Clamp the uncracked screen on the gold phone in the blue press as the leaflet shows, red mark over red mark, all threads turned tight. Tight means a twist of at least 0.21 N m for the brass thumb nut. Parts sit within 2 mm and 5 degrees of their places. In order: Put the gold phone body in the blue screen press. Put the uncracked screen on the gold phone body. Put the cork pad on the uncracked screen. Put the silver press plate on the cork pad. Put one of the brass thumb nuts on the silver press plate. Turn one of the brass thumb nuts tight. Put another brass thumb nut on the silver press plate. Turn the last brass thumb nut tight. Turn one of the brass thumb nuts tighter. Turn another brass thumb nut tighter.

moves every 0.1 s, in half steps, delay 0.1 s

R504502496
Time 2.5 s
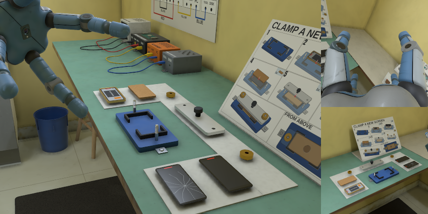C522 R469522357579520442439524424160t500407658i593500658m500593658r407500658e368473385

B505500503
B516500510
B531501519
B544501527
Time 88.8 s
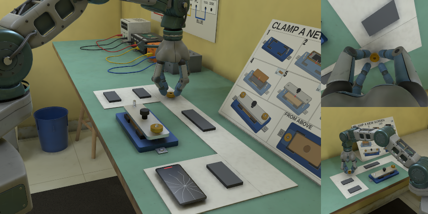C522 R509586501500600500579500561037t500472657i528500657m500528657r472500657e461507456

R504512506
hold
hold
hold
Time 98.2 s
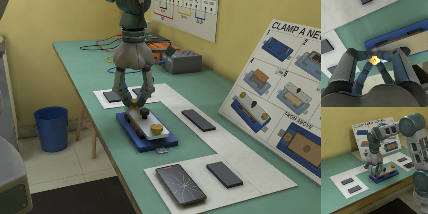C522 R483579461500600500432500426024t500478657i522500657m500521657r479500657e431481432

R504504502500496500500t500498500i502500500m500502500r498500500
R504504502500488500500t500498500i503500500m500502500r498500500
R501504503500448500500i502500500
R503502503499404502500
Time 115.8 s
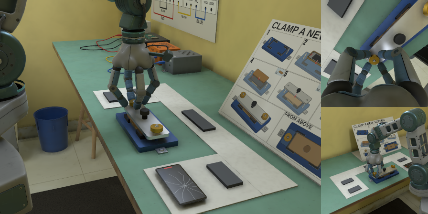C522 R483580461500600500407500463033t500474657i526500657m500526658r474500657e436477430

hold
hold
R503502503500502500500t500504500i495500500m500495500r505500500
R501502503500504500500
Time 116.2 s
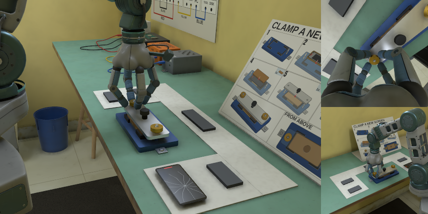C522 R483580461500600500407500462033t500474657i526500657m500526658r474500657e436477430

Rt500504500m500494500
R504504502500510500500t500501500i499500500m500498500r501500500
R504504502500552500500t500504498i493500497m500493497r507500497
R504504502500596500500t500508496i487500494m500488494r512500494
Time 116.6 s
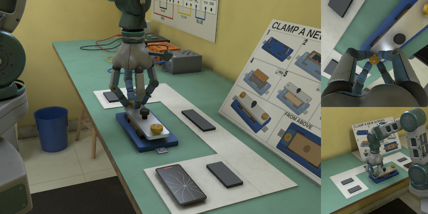C522 R483580461501600500406501466027t500476658i523500658m500523658r477500658e436477430

R503502503500618500500t500510495i485500493m500484492r516500492
R504502502500624500500m500486493
R504502502500624500500t500508497
R504502502500624500500
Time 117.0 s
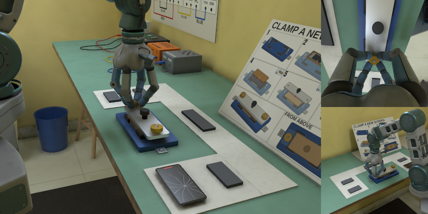C522 R483580461501600500409501541023t500479656i521500657m500521657r479500657e435478430

R504502502500624500500
R504502502500624500500
R504502502500624500500
R504502502500624500500e462496487
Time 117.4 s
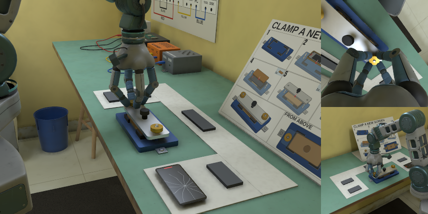C522 R483580461500600500475501597023t500479656i521500657m500521657r479500657e435478431

R502502501500624500500
R502502501500624500500
R502502501500624500500
R502502501500624500500
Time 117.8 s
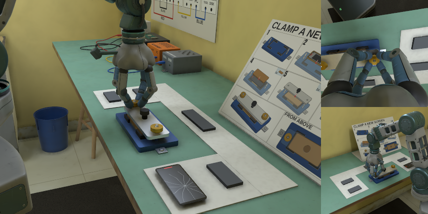C522 R483580461500600499560500580023t500479656i521500657m500521657r479500657e433480432

R502502501500624500500
R502502501500624500500
R502502501500624500500
R502502501501624498500
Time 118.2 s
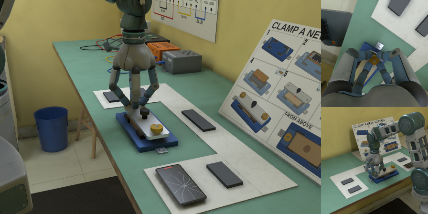C522 R483580461500600499600500504023t500479656i521500657m500521657r479500657e433480432

R502502501501624498500
R502502501500624500500
R501502503500624500500
R501502503500624500500
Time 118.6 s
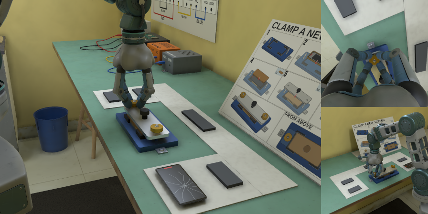C522 R483580461500600500565500424023t500479657i521500657m500521657r479500657e433481432

R501502503500622500500
R501502503500622500500
R501502503500624500500e464494483
R501502503500616500500
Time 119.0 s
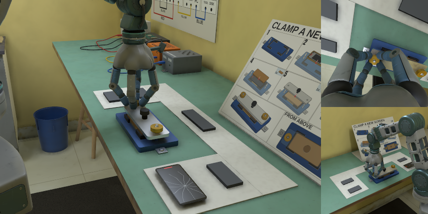C522 R483580461500600500482500402023t500479657i521500657m500521657r479500657e432481433

R501502503500574500500
R503502503500528500500
hold
R503502503500500500500
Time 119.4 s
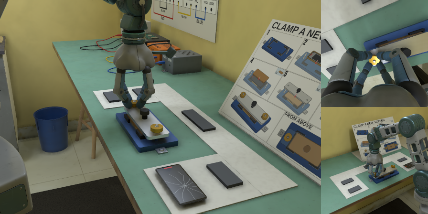C522 R483580461500600500433500426023t500479657i521500657m500521657r479500657e431482433

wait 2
Rt500504498i494500497m499493497r507500497
R501502503500498500500t500500499i499500500m500499500r499500500
Rt500498500i502500500m500502500r498500500
R503502503500490500500t500497500i503500500m500503500r497500500
R503502503500452500500
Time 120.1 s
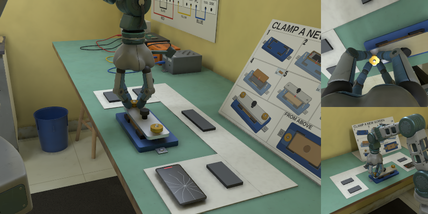C522 R483580461500600500433500425026t500477657i522500657m500522658r477500657e431482433

R504502502500412500500r499500500
R504502502499390502500
R504504502497386501500t500501500
R504504502500386500500t500500501i501500500m500502500r499500500
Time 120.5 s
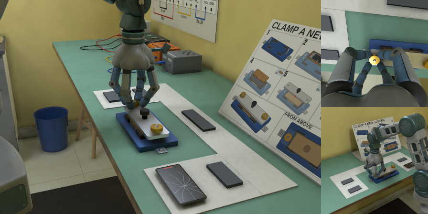C522 R483580461500600500480500402030t500475657i525500657m500524657r475500657e432481432

R501502503500386500500t500499501
R502502501500386500500r498500500
R503502503500386500500i501500500
R503502503499386502500e473488482
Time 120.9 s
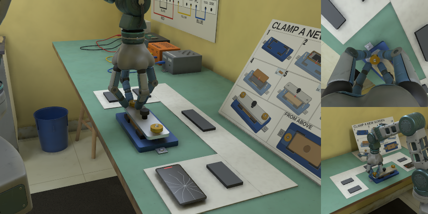C522 R482580461501600500559499419032t500474657i525500657m500526657r474500657e432480432

R504502502499386502500t500499500
R504504502500386500500
R506504502500386500500
R503502503500386500500
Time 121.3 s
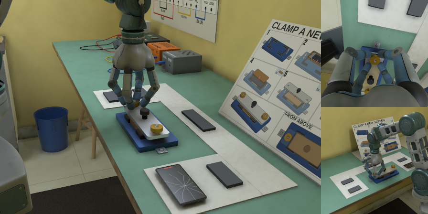C522 R483580461500600500599500488033t500474657i526500657m500526657r474500657e432480432

R501502503499386502500
R501504503497386501500
R506502502498386499500
R504502502500386500500e471488482
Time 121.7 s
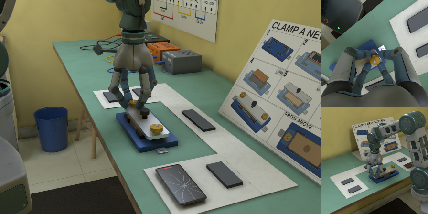C522 R483580461500600500576500565034t500473657i526500657m500526657r473500657e434479432

R504502502499386502500
R501504503499386502500
R503504503500386500500
R504502502500386500500
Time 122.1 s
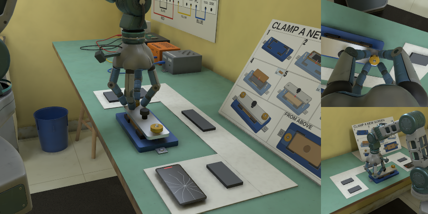C522 R483580461500600500504500600034t500473657i526500657m500526657r473500657e434479432

R503502503500386500500
R503502503500386500500
R504502502500392500500
R502502501500432500500
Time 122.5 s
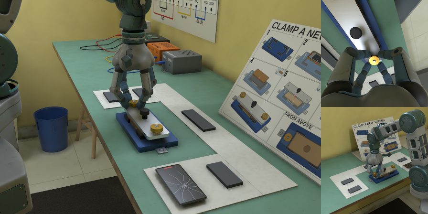C522 R483580461500600500429500570034t500473657i526500657m500526658r473500657e435478431

R503502503500474500500
hold
hold
R504504502
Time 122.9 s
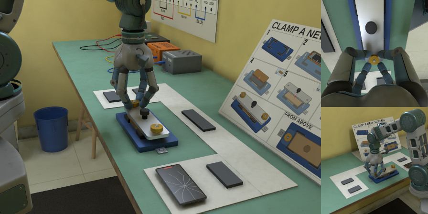C522 R483580461500600500411500545034t500473657i526500657m500526657r473500657e436478430

Rt500505500i496500500m500495500r504500500
hold
R504502502500502500500t500505500i496500500m500495500
Rt500500499i496500501m500499500
R503502503500528500500t500503499i496500499m500495498r503500499
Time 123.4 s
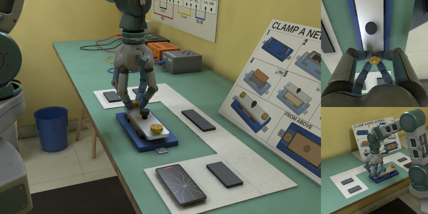C522 R483580461500600500411500546027t500477658i523500657m500523658r476500657e436478430

R503502503500574500500t500508497i491500496m500488495r510500496
R503502503500606500500t500512495i485500492m500483492r516500493e461494489
R503502503500616500500i485500492m500483492r515500493
R502502501500618500500
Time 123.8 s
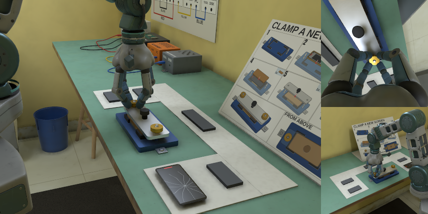C522 R483580461500600500440500580023t500479657i521500657m500521657r478500657e435478431

R504502502500618500500
R504502502499620502500m500484492
R504502502500620500500
R504502502500618500500
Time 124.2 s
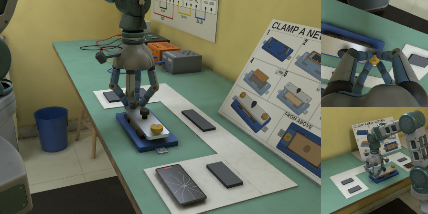C522 R483580461500600500521500598023t500479657i521500657m500521657r479500657e434479432

R502500501500618500500
R502502501500620500500
R502502501500620500500
R502500501502618501500
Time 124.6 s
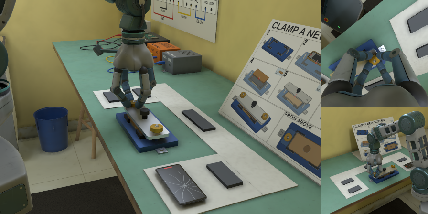C522 R483580461501600499588500548023t500479657i521500657m500521657r479500656e433480432

R502500501502618501500
R502500501500618500500e466494484
R502500501500618500500
R502500501500620500500
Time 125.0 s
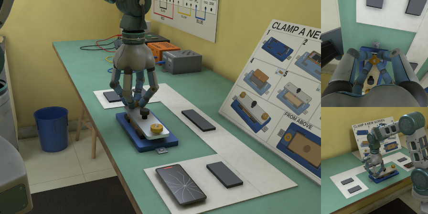C522 R483580461500600500594500466023t500479657i521500657m500521657r479500656e433480432

R502500501500620500500
R502500501500618500500
R502500501500618500500
R502500501500618500500
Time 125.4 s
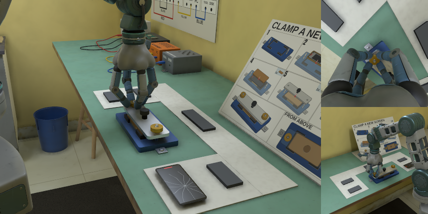C522 R483580461500600500535500406023t500479657i521500657m500521657r479500656e432481433

R502500501500620500500
R502500501500608500500
R501500503500588500500
R501500503500560500500
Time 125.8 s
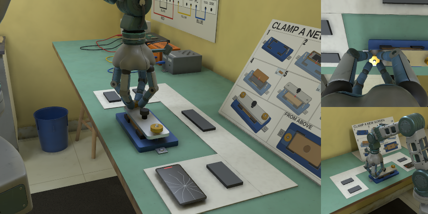C522 R483580461500600500455500411022t500479657i521500657m500521657r479500656e432481433

R502500501500530500500
hold
hold
hold
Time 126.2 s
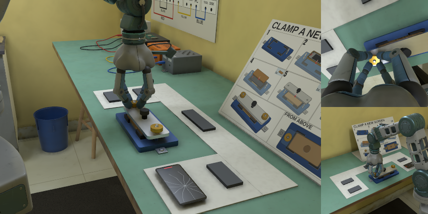C522 R483580461500600500433500426022t500479657i521500657m500521657r479500656e432481432

hold
Rt500506497i490500495m500489495r509500496
Rt500501499i498500499m500497499r502500499
Rt500499500i502500500m500502500r498500500
Rt500497500i503500500m500504500r496500500
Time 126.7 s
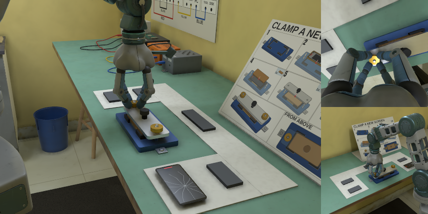C522 R483580461500600500433500426024t500478657i522500657m500521657r478500657e432481432

R503502503t500496500i504500500m500505500r496500500
hold
Ri503500500m500503500
Rt500499500m500502500r499500500
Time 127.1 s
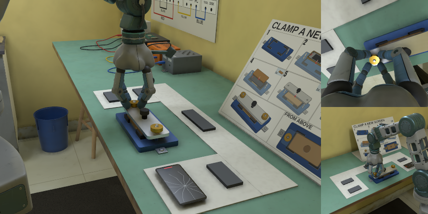C522 R483580461500600500433500426033t500474657i526500657m500526657r474500657e432481432

Rt500499500r499500500
R504502502i501500500m500501500
R504496502500498500500r499500501
R505480498500492500500r499500501
R507466492500478500500
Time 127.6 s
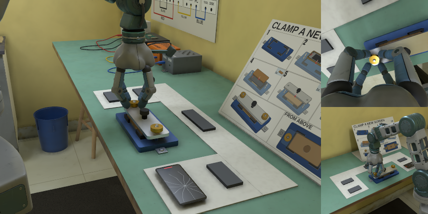C522 R483579461500600500434500425036t500473657i527500657m500527657r473500657e432481432

R512462481500452500500
R516464472500428500500
R520470463497412501500e464484468
R521476459497402501500
